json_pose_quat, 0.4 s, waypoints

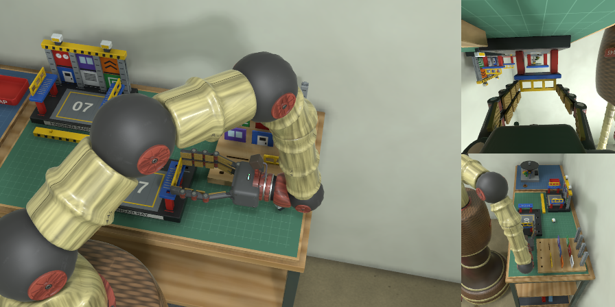R 452 -114 121, 3 100 0, -100 3 -1, 83. Base. Camera -284 -338 1094, 64 10 -76, 16 -99 1
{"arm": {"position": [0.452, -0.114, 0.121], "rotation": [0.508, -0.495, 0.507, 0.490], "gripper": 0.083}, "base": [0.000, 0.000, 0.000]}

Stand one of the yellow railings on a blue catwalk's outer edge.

{"arm": {"position": [0.452, -0.115, 0.121], "rotation": [0.508, -0.493, 0.511, 0.488], "gripper": 0.095}, "base": [0.001, 0.000, 0.000]}
